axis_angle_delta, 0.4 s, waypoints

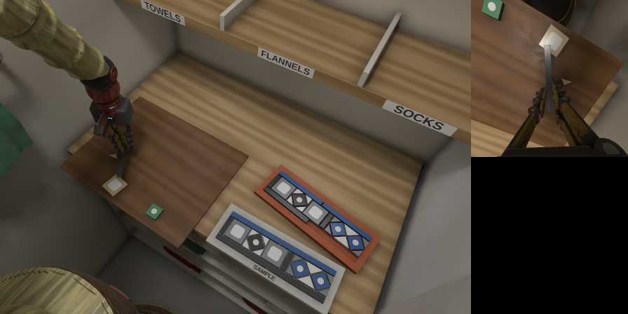R 520 257 64, -1 1 -100, -47 88 1, 14. Base. Camera 193 -290 845, 49 27 -83, 52 -85 3

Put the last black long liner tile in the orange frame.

position: 1.8 -14.8 0.0; rotation: -0.04 -0.01 1.00 12.2; gripper: 1.0
base: 0.0 0.0 0.0
